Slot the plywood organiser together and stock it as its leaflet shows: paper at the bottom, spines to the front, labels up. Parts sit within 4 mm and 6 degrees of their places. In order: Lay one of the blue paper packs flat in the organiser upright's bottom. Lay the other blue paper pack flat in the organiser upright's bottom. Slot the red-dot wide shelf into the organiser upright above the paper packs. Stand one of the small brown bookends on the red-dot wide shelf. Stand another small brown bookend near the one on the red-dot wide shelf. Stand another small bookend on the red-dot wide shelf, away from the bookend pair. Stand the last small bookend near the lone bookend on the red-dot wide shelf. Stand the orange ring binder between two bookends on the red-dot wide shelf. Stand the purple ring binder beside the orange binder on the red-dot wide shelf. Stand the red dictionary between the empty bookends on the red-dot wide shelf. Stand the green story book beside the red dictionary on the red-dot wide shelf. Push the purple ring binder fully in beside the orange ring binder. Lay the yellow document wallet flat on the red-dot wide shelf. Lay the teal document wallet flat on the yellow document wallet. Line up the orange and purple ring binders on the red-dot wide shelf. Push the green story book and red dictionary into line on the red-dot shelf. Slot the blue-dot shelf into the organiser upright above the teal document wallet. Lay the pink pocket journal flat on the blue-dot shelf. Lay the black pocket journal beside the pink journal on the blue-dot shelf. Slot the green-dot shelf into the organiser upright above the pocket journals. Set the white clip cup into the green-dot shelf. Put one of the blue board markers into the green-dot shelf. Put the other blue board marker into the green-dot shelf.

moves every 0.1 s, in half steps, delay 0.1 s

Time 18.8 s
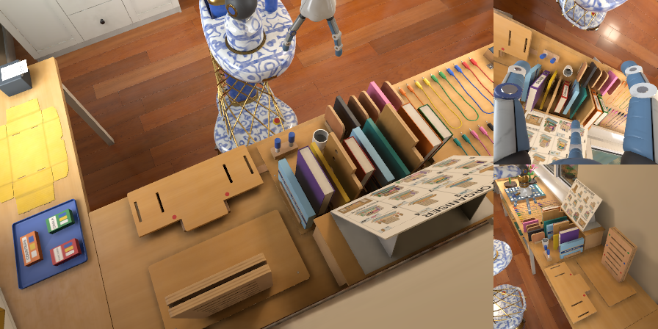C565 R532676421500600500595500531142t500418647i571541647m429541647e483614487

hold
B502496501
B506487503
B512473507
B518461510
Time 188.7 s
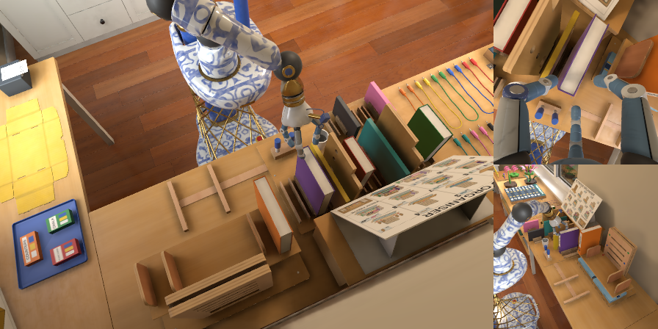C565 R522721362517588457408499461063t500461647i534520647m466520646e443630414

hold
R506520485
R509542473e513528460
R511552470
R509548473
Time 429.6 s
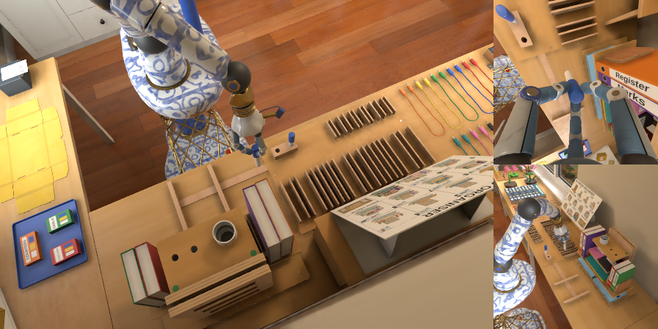C565 R486714356511596473462479410018t500481646i514509645m486508645e417610402

R456432425501500503500
R456432425501502503500
R455430427501502503500
R455430427501500503500t500509495i491494495m510493494
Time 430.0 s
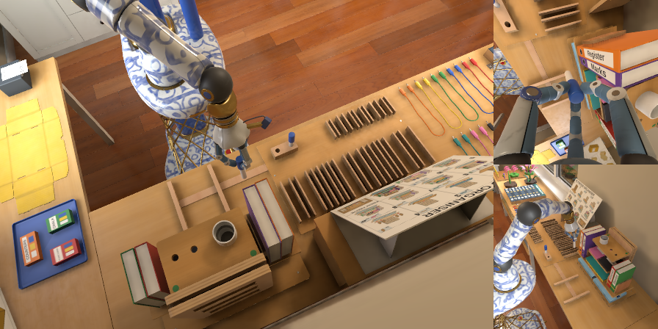C565 R476700340510596475462480410018t500481646i514509645m486508645e409610401

R456432425501500503500
R457434421
R457436421
R456440419501502503500
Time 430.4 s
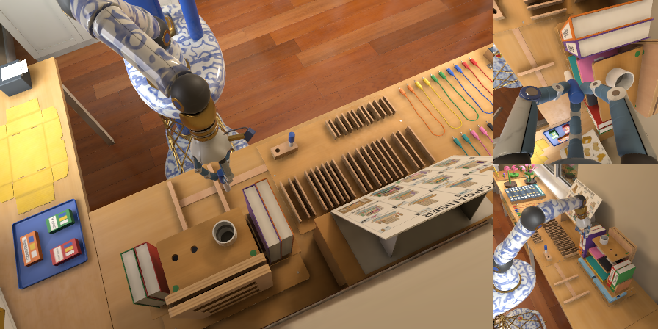C565 R467686324508597476463481409018t500481645i514508645m486508645e405613397

R457446412
R458458404
R459472402
R463494404499500502500
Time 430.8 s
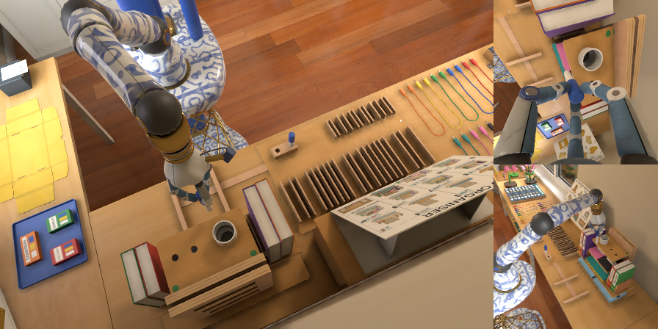C565 R459675309508597477462482409018t500481645i514508645m486508645e406621387

R467512408
R477524425
R485524448
R493514475
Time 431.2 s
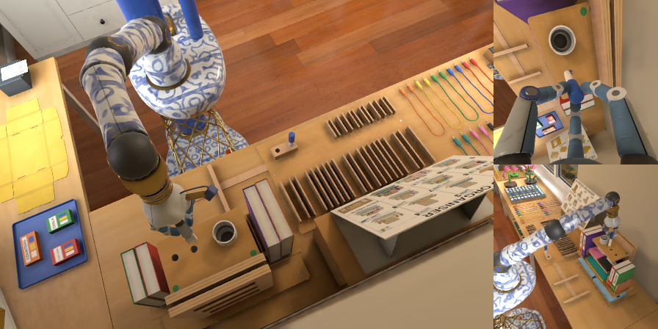C565 R451675288508597478463483409018t500481645i514508645m486508645e415636374

R499506491t500508497i493495497m508494496
Rt500506498i495496498m506496497
hold
hold
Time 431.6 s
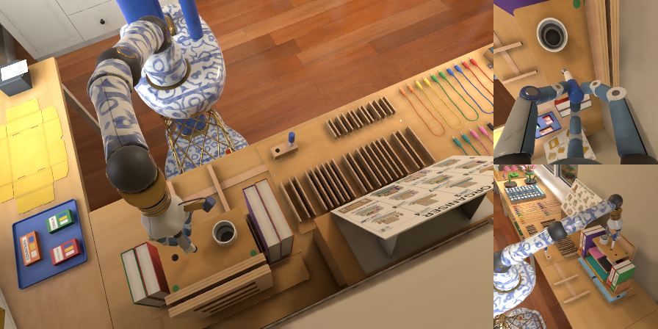C565 R450677285507597477463482409019t500481646i514508645m486508645e417639372

Rt500507497
hold
hold
R499502502
R499506502
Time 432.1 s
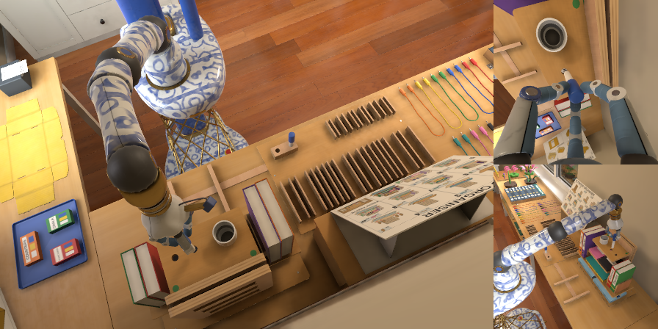C565 R450677285507597477463481409019t500481646i515508645m486508645e417639372

R499508502
R501510503
R500510504
R498510504
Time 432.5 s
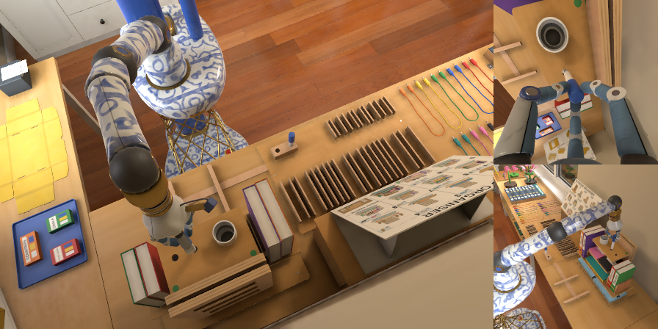C565 R450679285507597477463481409019t500481646i515508645m486508645e415638372

R499510502
R500510500
R499510502
R499510502
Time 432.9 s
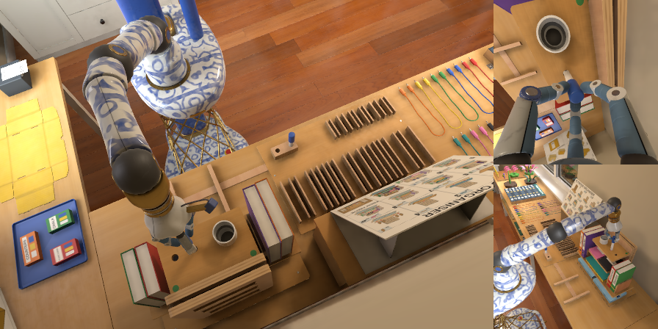C565 R450682285507597477463481409019t500481646i515508645m486508645e413638373

R500510500
R500510500m505495497
R500512500
R500510500
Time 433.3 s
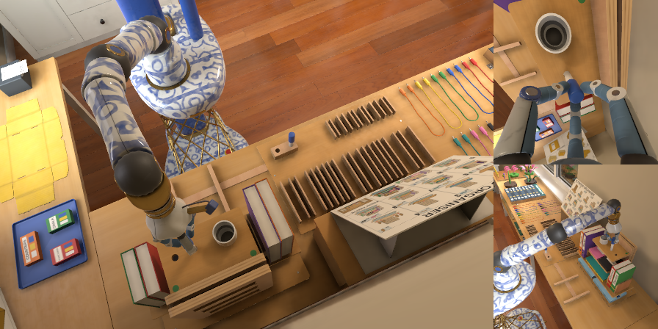C565 R450684286507597477463481409019t500481646i515508645m485507645e412637373

R500510500
R500510500
R500510500
R500512500
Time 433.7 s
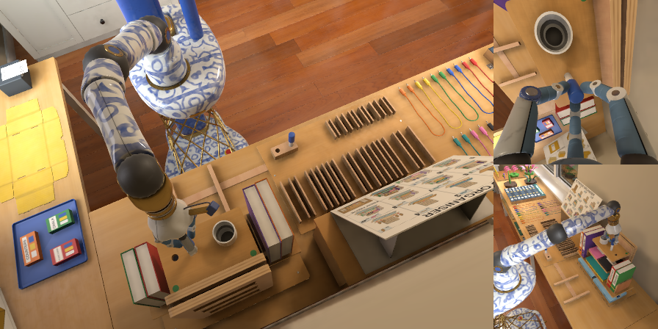C565 R450686285507597477463481409019t500481646i514508645m485507645e411638373

R500512500
R500510500
R500510500
R500510500
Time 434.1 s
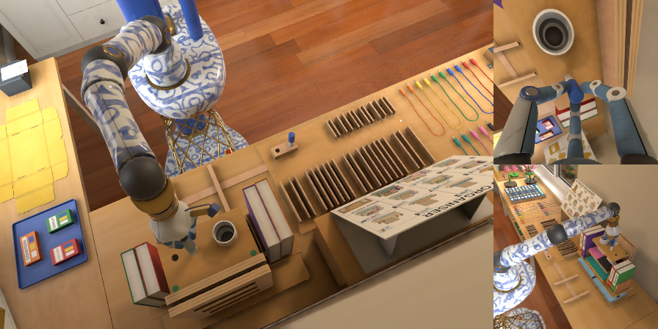C565 R450689285507597477463481409019t500481646i514508645m485507645e410638372

R499510502
R499510502
R500510500
R501510498
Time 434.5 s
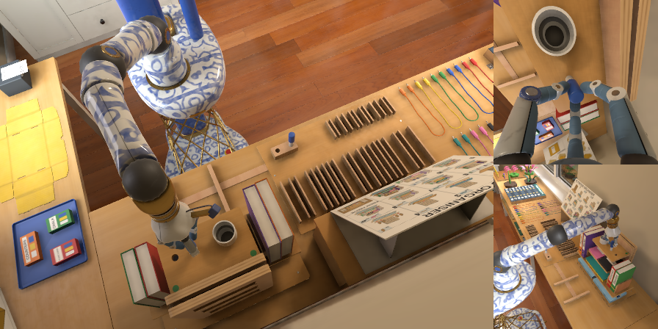C565 R450691286507597477463481409019t500481646i514508645m485507645e409638372

R500512500
R500512500
R498510499
R500510500
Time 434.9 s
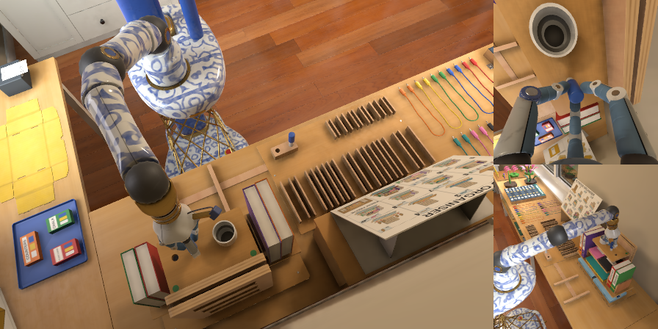C565 R450694285507597477463481409019t500481646i514508645m485507645e408638372

R500510500
R500510500
R499512502
R499512502
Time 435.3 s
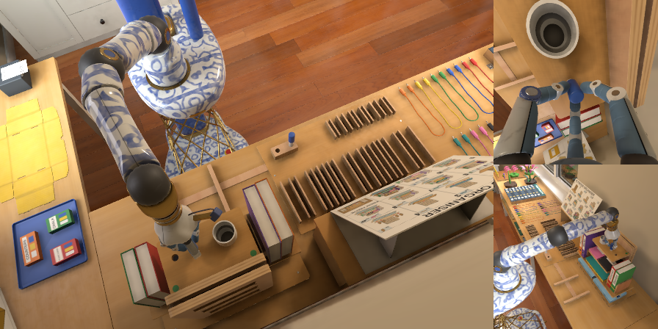C565 R450696285507597477463481409019t500481646i514508645m485507645e408639372

R500510500
R500510500
R500508500
hold
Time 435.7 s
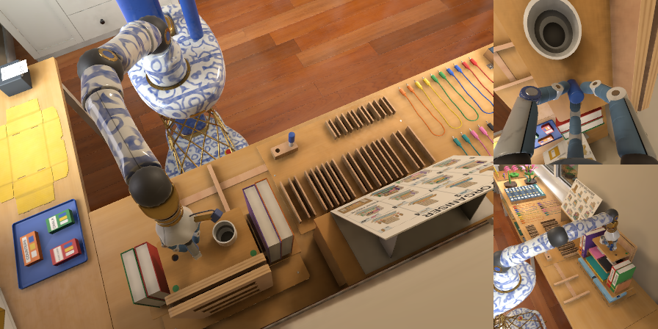C565 R450698285507597477463481409019t500481646i514508645m485507645e407639372

Rt500508497i494495497m507495497
Rt500509496i492494496m509494495
Rt500510496i491493496m510493495
R500500500i491493495
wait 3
Rt500506497i495496497m506496497
Rt500501500i499499500m501499500
Rt500499500i501500500m499500500
Rt500498500i501501500m499501500
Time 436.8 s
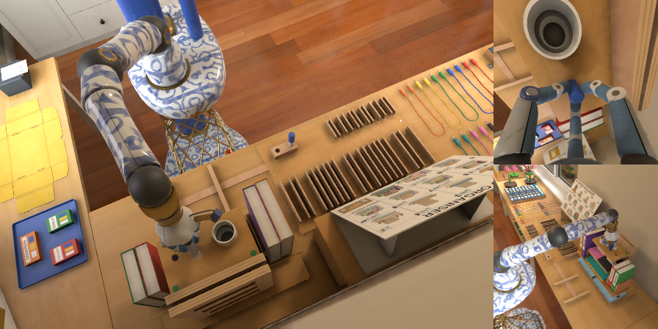C565 R450698286507597477463481409021t500480646i515509646m484509646e407639372

Rt500498500i502501500m498501500
Rt500497500i502501500m498501500
Rt500495500i505503500m495503500
Ri506503500m495503500
Rt500497501m495503501
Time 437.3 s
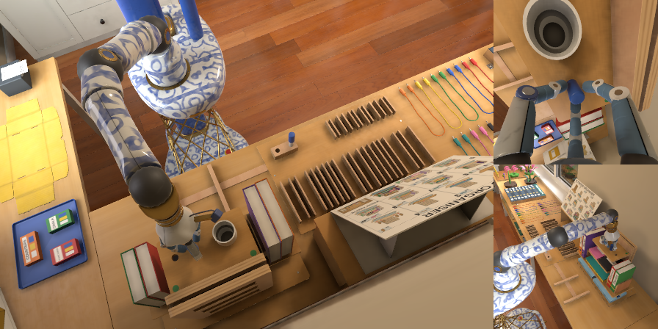C565 R450698285507597477463481409029t500476646i519511646m481510646e407639372

Ri503501501
hold
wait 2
R501474503
R502450512
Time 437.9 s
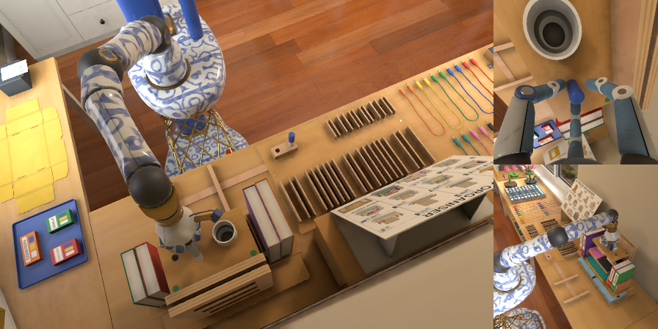C565 R450698285507597477463481409036t500474647i523513647m477513646e407639372

R509448541
R519462569
R526486592
R535506602499500497500
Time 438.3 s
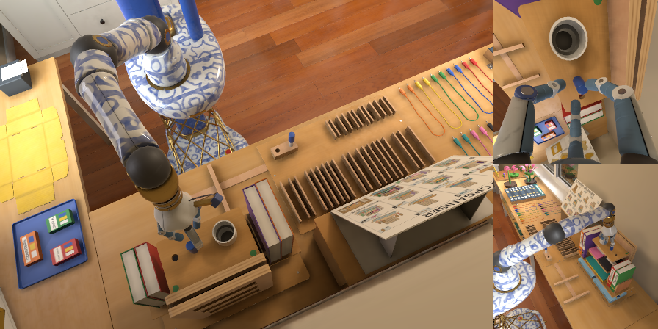C565 R452689293507597477463481409036t500474647i523513647m477513646e405631377

R538522605
R541528604
R545534599501498498500
R546540596
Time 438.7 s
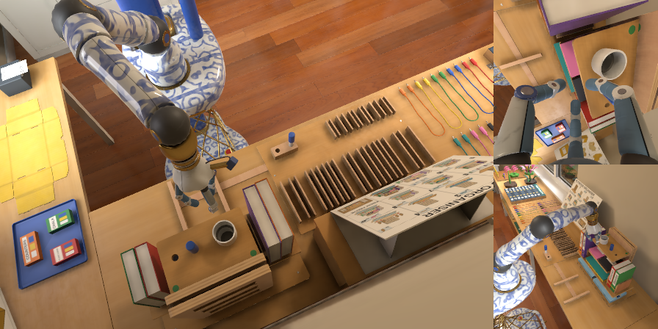C565 R459692315508597475462480410036t500474647i523513647m477513646e400619390

R547544594501500498500e521470537
R551546591e528474531
R554548588e532482522
R554550584
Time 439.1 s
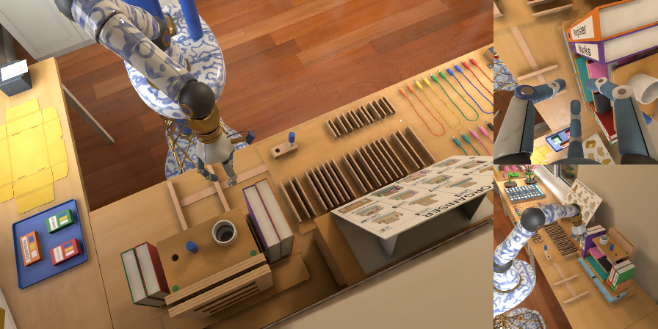C565 R468700332508596474462479410036t500474647i523513647m477513647e404612398

R554554582501498498500
R558556579
R559556577501500498500
R559558575
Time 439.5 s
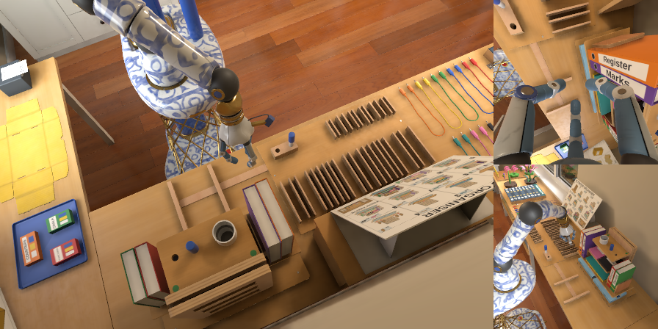C565 R481713351509596474463479410036t500474647i523513647m477513646e413611400

R559560575
R561560576
R562560574501500498500
R560560573
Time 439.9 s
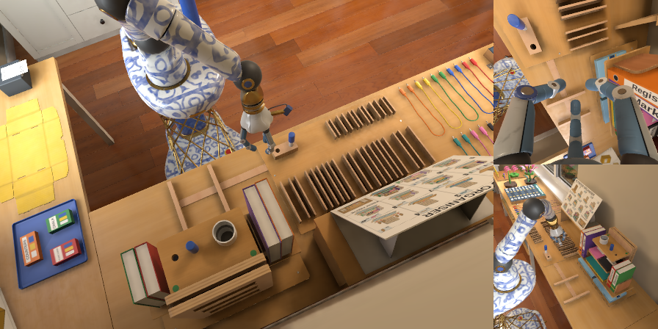C565 R494725367509596474462479410036t500474647i523513647m477513647e426614398

R560560573
R560560573499498497500
R558556572
R553550570499500497500
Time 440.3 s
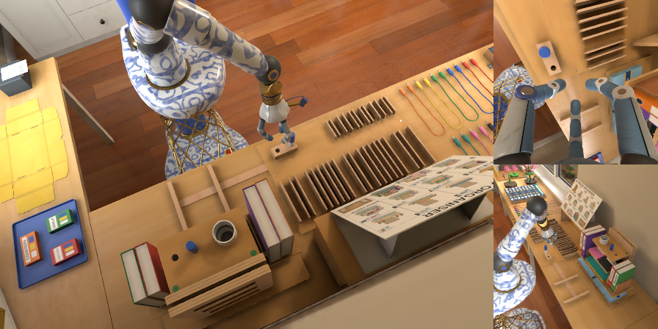C565 R507738382510596473462479410036t500474647i523513647m477513647e443620396

R540540558499500497500
R528528542
R515514521
hold
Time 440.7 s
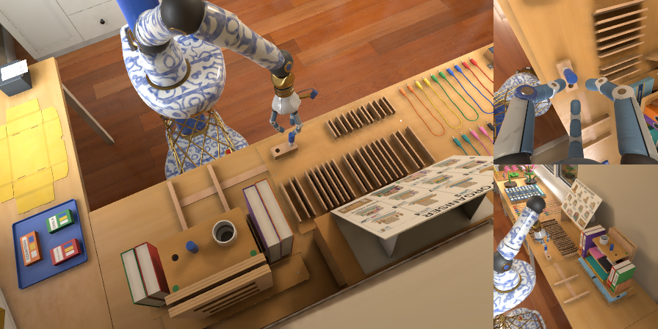C565 R516747395511596472462478410036t500474647i523513647m477513647e455627398

R500500500501500498500
hold
hold
R500518494
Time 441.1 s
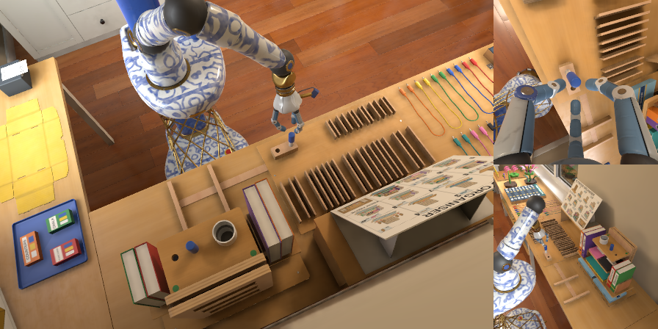C565 R516748395512595473462479410036t500474647i523513647m477513647e456627399

R501536487498500499500
R504542486
R501538492
R500532496
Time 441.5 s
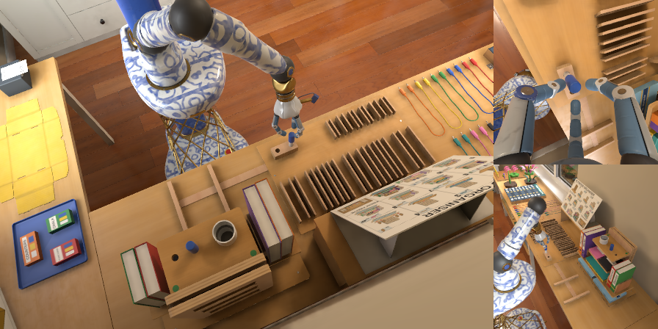C565 R517753394512595472462478410036t500474647i523513647m477513647e459631397

R499528497
R500516500
hold
hold
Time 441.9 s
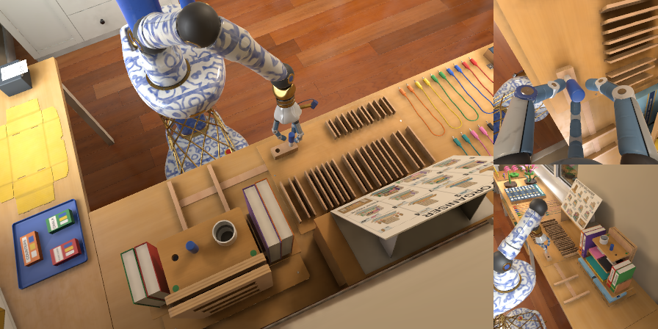C565 R517760393512595472462478410036t500474647i523513647m477513646e462635396

Rt500503500i497499500m502499500
Rt500506500i495498500m504498500
Ri495497500m504498500
Rt500504500m504498500
